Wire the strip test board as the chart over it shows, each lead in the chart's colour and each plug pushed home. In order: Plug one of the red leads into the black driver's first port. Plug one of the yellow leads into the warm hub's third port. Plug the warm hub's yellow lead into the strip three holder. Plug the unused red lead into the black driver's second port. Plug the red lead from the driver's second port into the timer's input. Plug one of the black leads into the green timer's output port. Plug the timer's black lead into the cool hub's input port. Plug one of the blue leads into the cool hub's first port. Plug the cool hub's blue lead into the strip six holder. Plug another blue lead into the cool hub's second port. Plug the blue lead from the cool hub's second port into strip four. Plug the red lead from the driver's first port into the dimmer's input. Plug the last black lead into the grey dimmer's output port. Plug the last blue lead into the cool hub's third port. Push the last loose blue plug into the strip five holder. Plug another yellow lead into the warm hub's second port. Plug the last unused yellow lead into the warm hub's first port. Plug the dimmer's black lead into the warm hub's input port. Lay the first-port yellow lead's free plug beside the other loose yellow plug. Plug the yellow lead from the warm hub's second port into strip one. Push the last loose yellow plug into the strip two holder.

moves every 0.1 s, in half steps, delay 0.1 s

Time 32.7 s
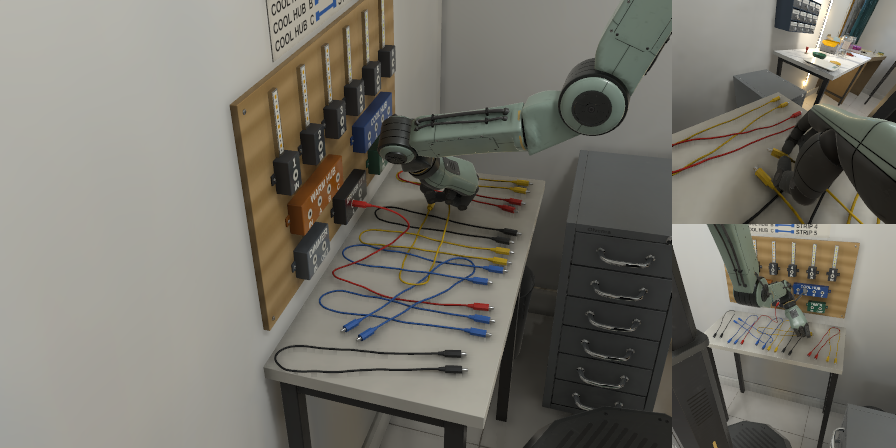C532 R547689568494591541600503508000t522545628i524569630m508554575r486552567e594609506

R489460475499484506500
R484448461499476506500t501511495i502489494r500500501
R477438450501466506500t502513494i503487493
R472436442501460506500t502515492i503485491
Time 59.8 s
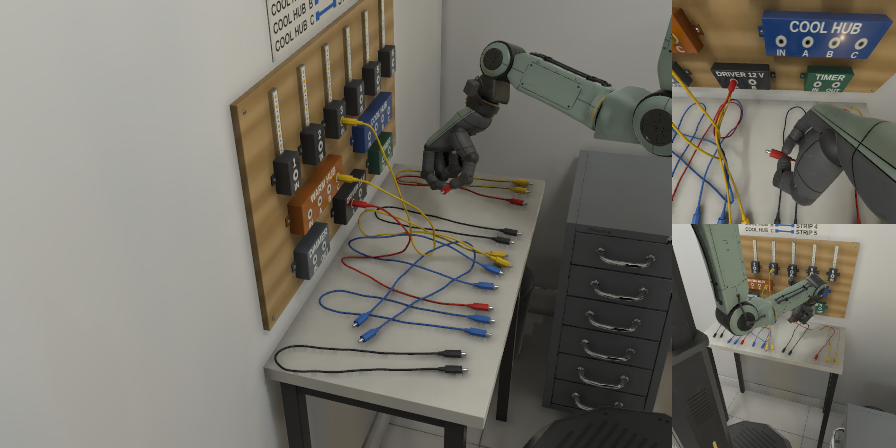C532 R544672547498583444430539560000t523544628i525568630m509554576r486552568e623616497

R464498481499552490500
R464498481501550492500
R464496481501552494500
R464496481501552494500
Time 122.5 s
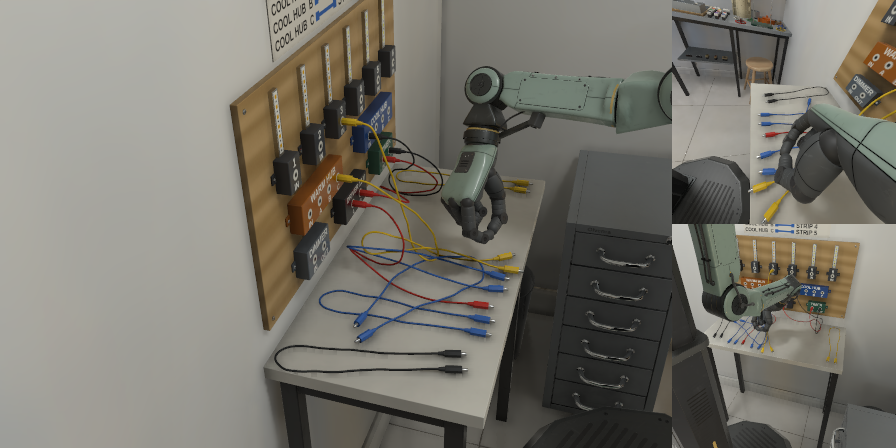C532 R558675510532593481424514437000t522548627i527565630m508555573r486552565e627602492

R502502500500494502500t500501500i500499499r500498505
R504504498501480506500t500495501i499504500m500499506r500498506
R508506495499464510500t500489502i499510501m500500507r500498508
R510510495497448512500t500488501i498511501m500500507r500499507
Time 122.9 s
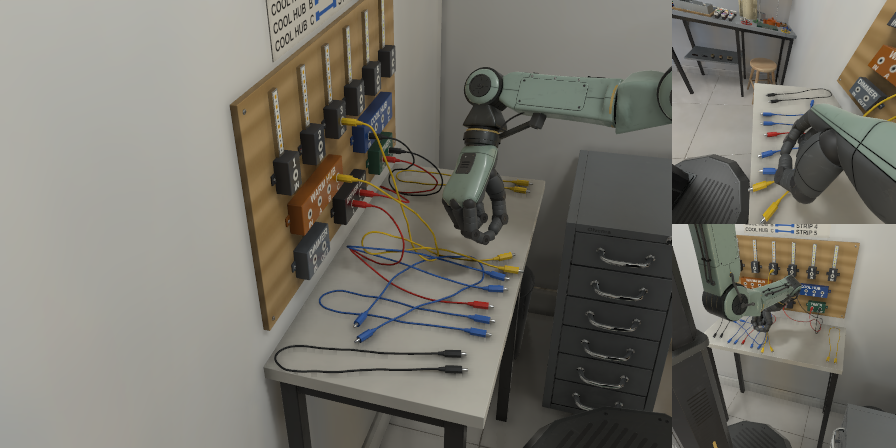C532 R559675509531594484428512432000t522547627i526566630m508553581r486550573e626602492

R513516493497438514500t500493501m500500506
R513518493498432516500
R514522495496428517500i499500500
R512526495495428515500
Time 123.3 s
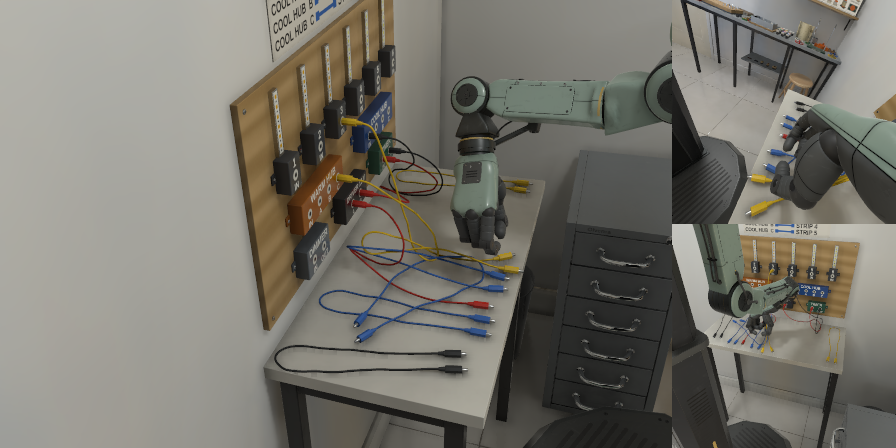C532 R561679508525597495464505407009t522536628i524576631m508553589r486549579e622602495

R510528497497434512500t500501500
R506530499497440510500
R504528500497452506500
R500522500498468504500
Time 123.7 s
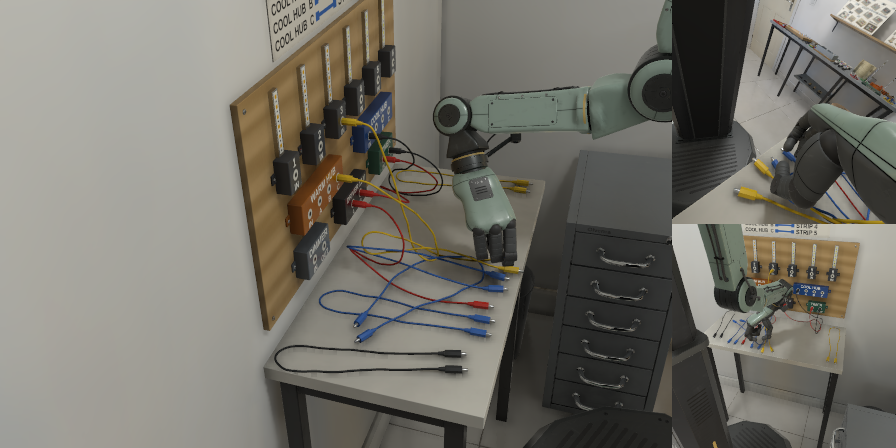C532 R563685508516599503515501401008t522537629i523576631m508553590r486549579e616601498

R498514500498482502500
R500506500
hold
hold
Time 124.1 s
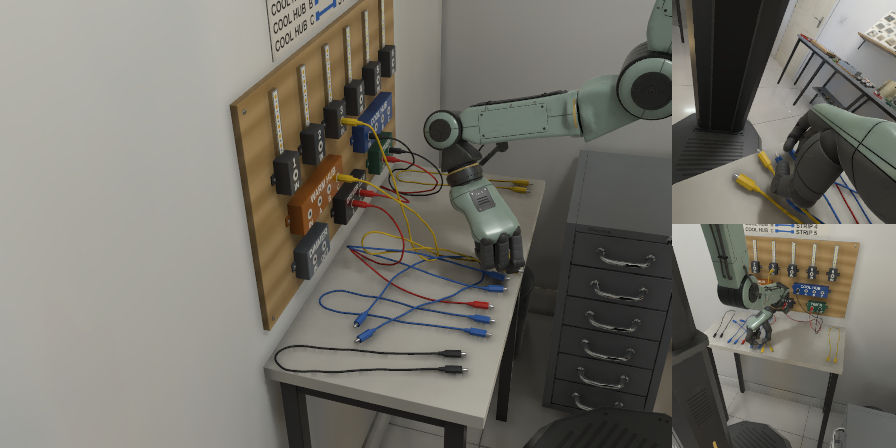C532 R563689508513599504531500405008t522537629i523576631m508553590r486549579e613601499

R511506507508510501500
R519514512514518503500
R525520512517522504500
R525522514517520504500
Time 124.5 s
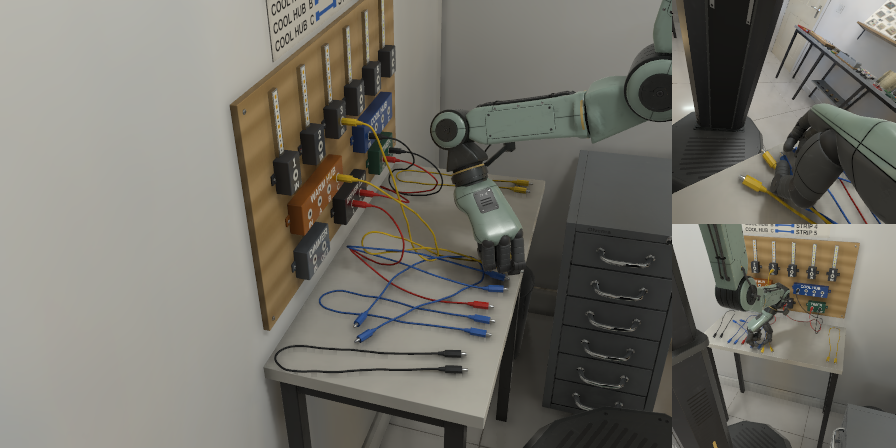C532 R565690510513599509524505403008t522537629i523576631m508553590r486549579e616601497

R517522508512512503500
R506518503
R501512506
R501506512500496500500
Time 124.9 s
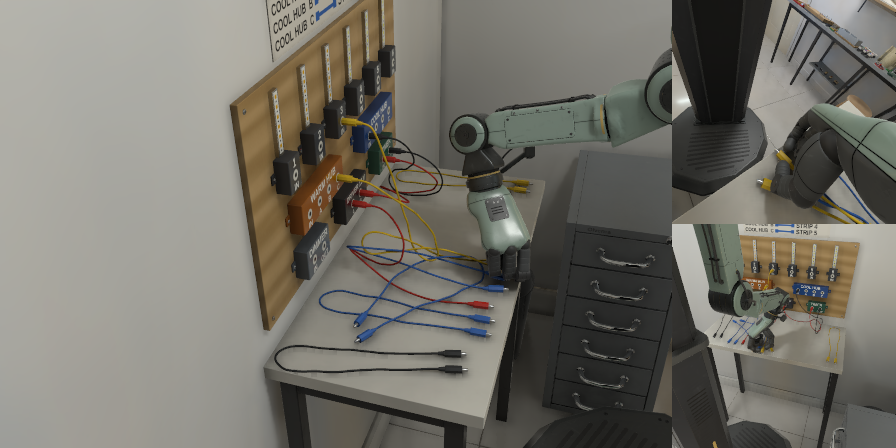C532 R568695512512598516514514402008t522537629i523576631m508553590r486549579e622602495

R501504508
R500506502i500499500
hold
R502504500t500505498i501494497m500500498r500500498
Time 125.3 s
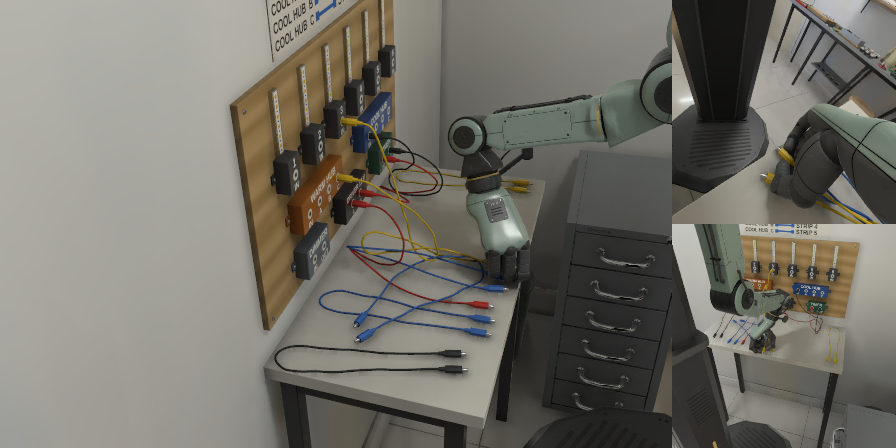C532 R568696513511598516516514402007t522538628i523576631m508553590r486549579e620602496

Rt501510496i502490495m500499496r500500496
R500504500t501513494i502488494
Rt501508497i501493497m500500496r500500497
Ri501493498m500500496r500500497
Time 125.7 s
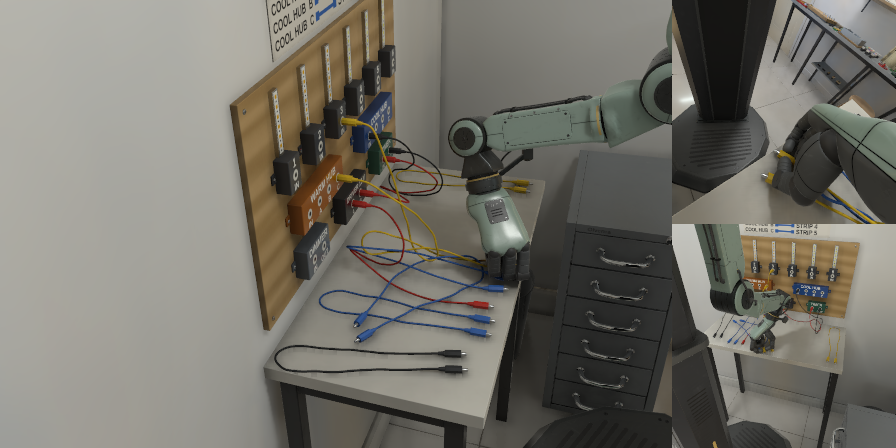C532 R568696514512598516516514402000t523543626i525570628m508552586r486549576e620602496

Rt501512494i502488494m500500496r500500497
Rt502515492i503486492m500500496r500501497
Rt502517491i503483491m500500496r500501497
Rt502517491m500500496r500501497
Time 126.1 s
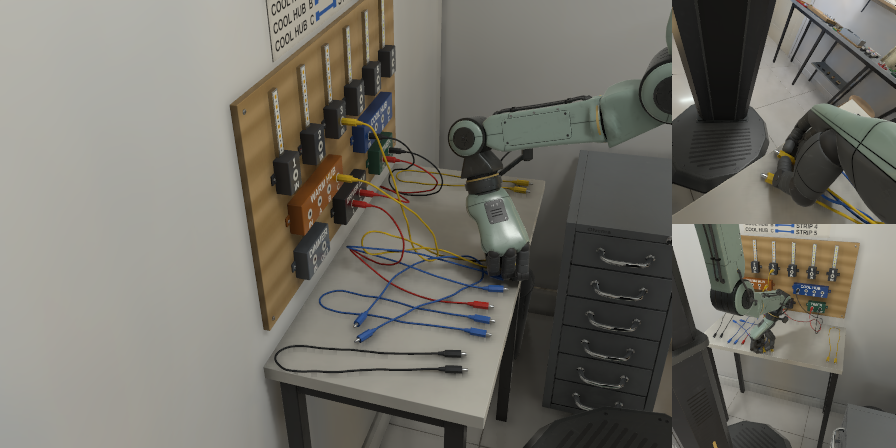C532 R568696513512598516516514402000t523544627i525569628m508552581r486549572e620602496

Rt502518491i501482491r500501497
R502498500i501483490m500501498
R502494500r500501498
R500488500
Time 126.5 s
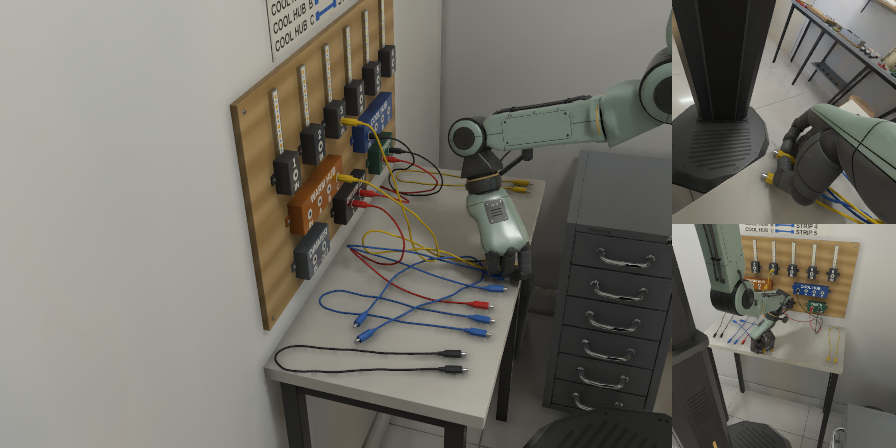C532 R568696513512598516516514402000t522545628i527568630m508552577r486550569e620602496

R500480500i503482488m500501499r500501499
R500478500
R500486500
hold
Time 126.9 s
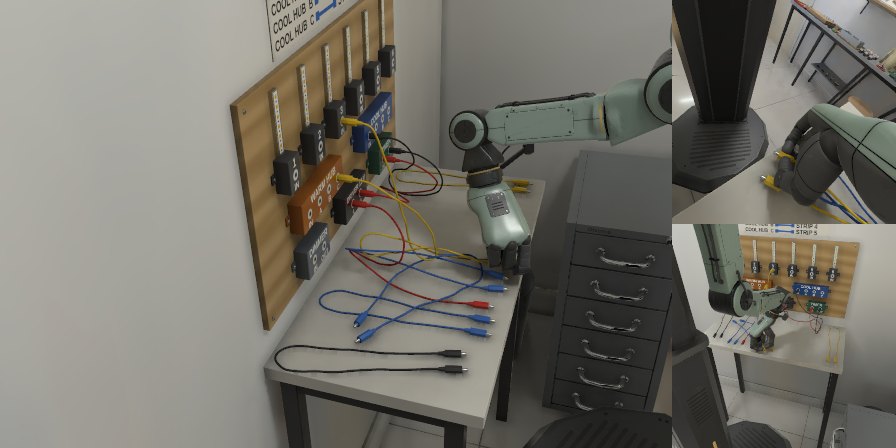C532 R569692513511598516516514402000t521545628i525569630m508554576r486552567e622602495

hold
hold
hold
hold
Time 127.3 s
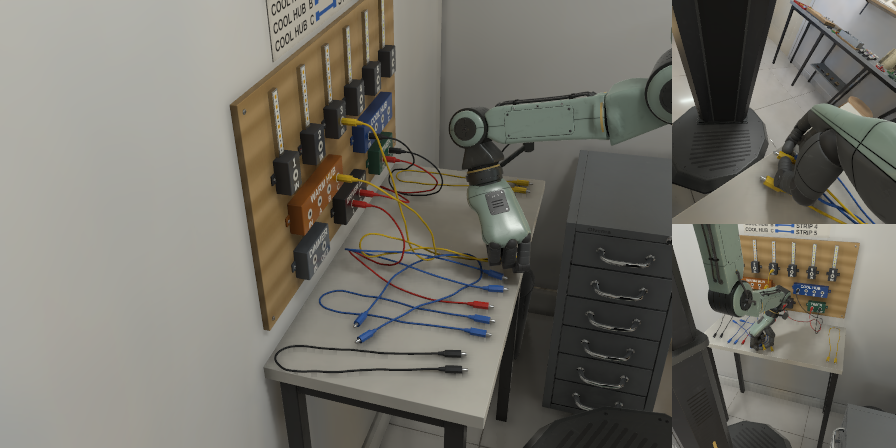C532 R569692513512598516516514402000t521545628i524569630m508554576r486552567e622602495

hold
hold
hold
R496490517496506500500
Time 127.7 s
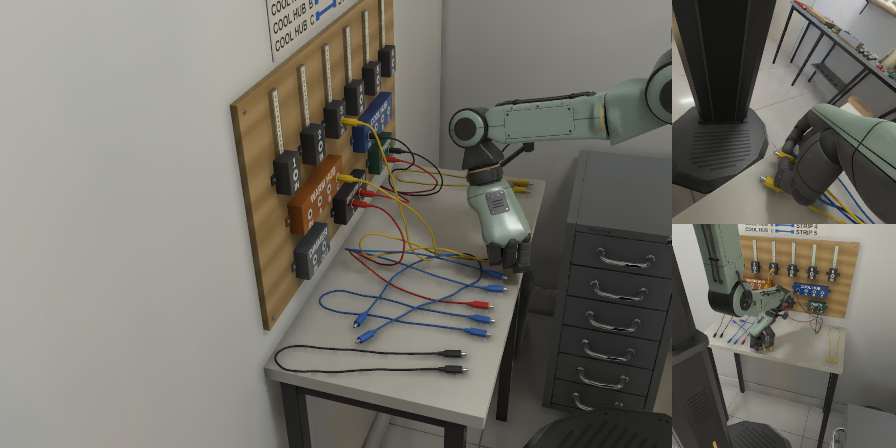C532 R569692513512598516516514402000t521545628i524569630m508554576r486552567e622602495

R491482535490516499500
R488484558488526497500
R483494574488532497500
R480502580488534499500
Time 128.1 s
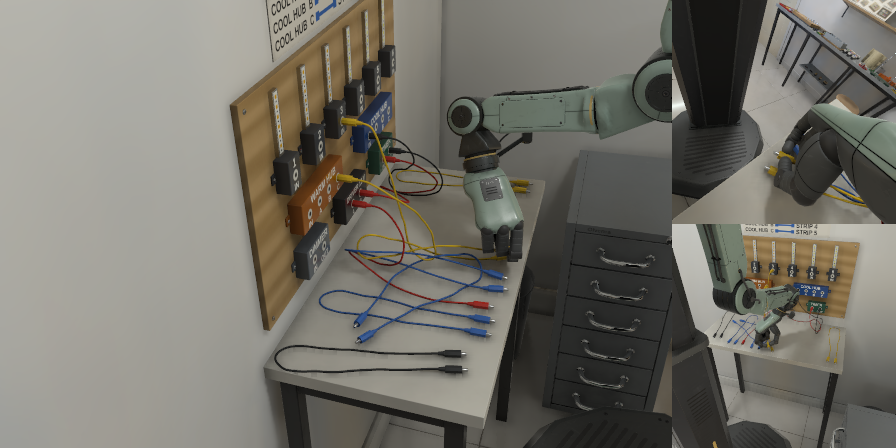C532 R567689520513599508505508400000t521545628i524569630m508554576r486552567e618601499

R481510574490532501500
R487520552496526502500
R491528529500520502500
R495524511t505518490
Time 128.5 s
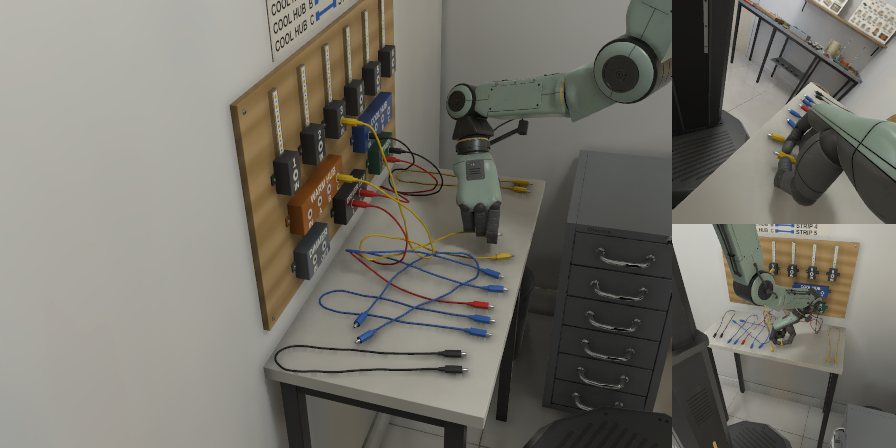C532 R563692535514599497481500402000t521545628i524569630m508554576r486552567e609599511

R498518502502502500500
hold
hold
R502500500
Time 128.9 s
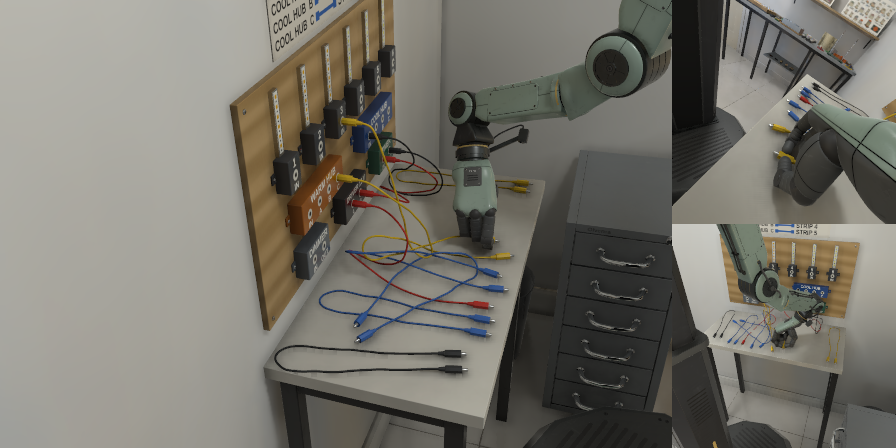C532 R563696537514599497476500403000t522544628i524568630m508554576r486552567e607598514

hold
hold
hold
hold
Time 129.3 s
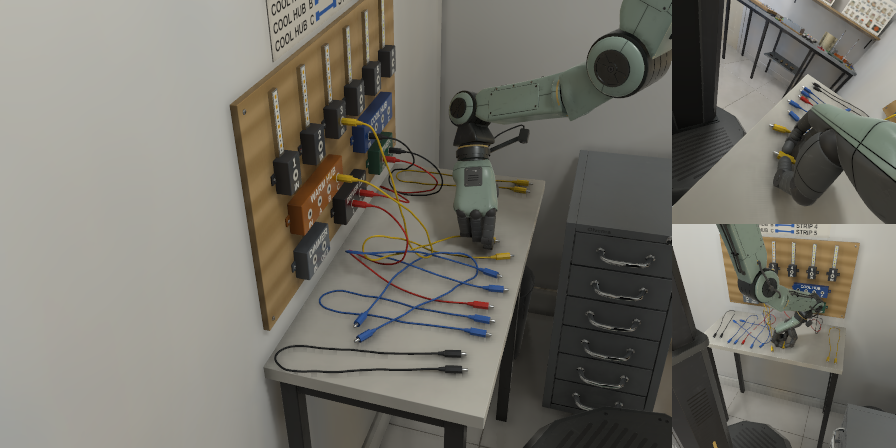C532 R563696537513599497477500403000t522544628i524568630m508554576r486552567e607598513

hold
hold
hold
hold
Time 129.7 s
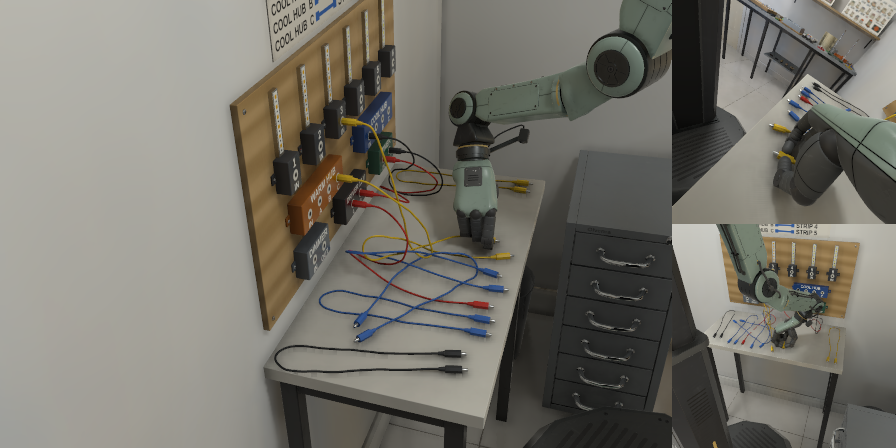C532 R563696537513599497477500403000t522544628i524568630m508554576r486552567e607598513

hold
hold
hold
hold
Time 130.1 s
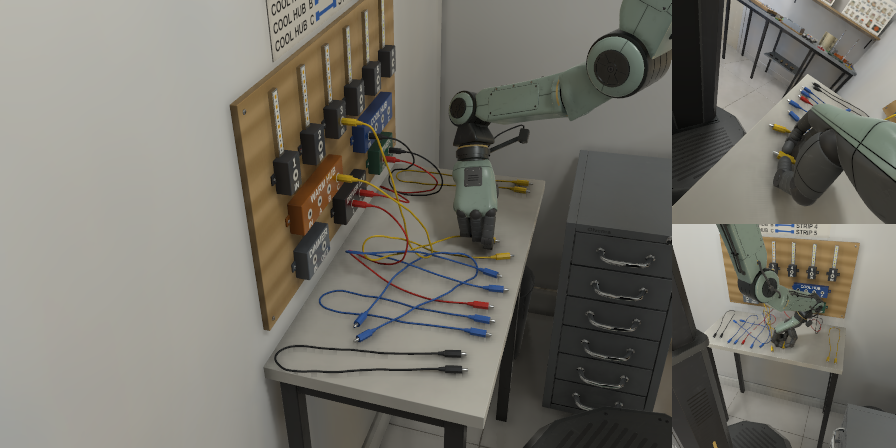C532 R563696537513599497477500403000t522544628i524568630m508554576r486552567e607598513

hold
Rt505517491i504483488
Rt502508496i502491495
Rt499500500i500500501
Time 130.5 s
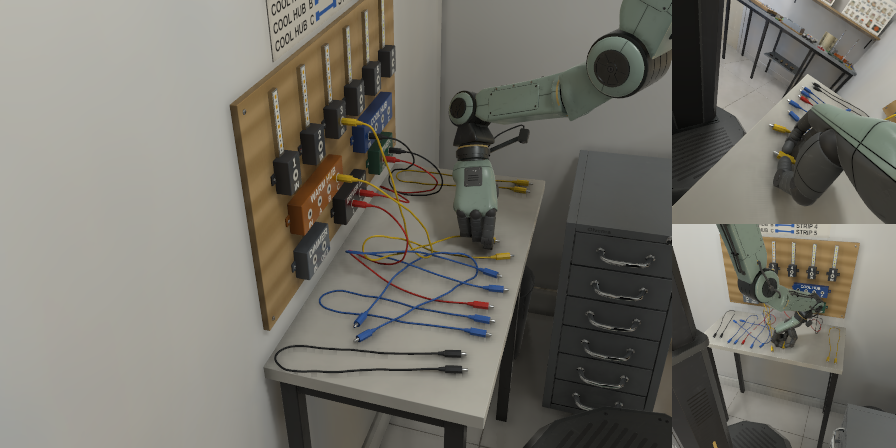C532 R563696537513599497477500403000t522544628i524568630m508554576r486552567e607598513

Rt499499500i500501500
hold
Rt501499500i500501500
Rt501498500i500502500
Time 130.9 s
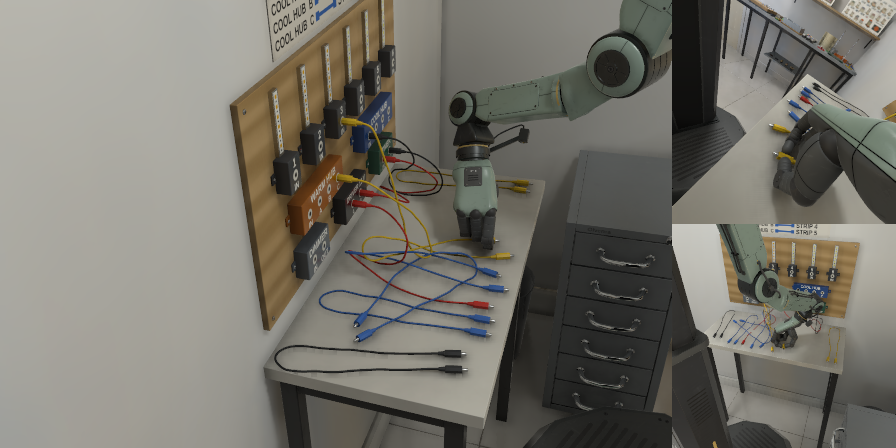C532 R563696537513599497477500403000t521543628i524570630m508554576r486552567e607598513

Rt500494500i499506500m500500501r500499501
Rt500495500i499505500m500499506r500498506
Rm500500507
Rt500499501m500500507r500499507
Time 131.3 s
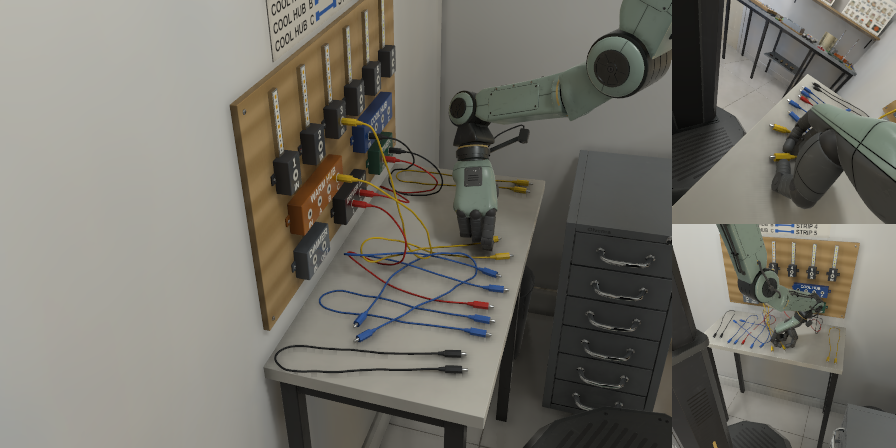C532 R563696537513599497477500403006t522539628i524575631m508553578r486550569e607598513

Rm499500507r500499506
Rm499499506r500499505
Rm500500503r500499503
Rm500500502r500500502
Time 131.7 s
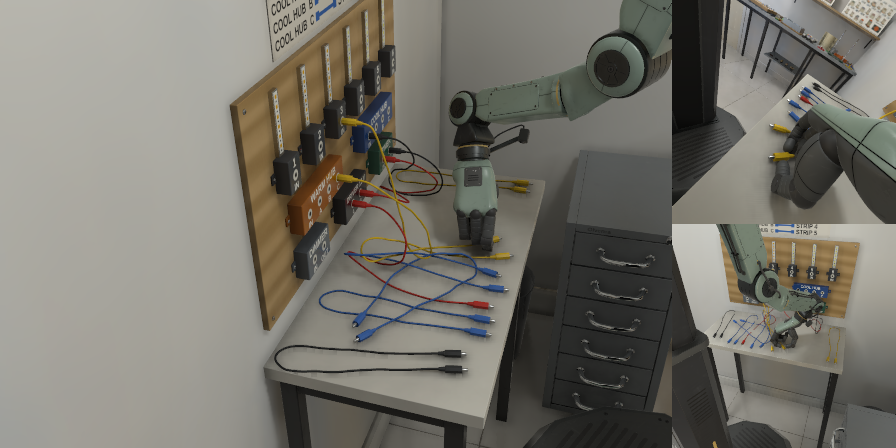C532 R563696537513599497477500403007t522537629i524575631m508553587r486549578e607598513

R495486492498506498500
R490466481495514494500
R484452463493520491500
R477444446491526487500
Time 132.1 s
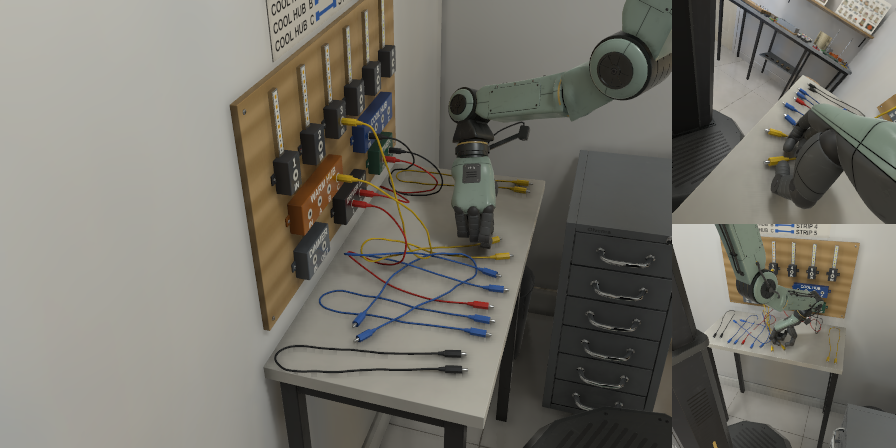C532 R562692535515599495472499404007t522537629i524575631m508552589r486549580e609599512

R469456433492532485500
R466480425492532483500
R471510435492528483500
R480534456493522487500
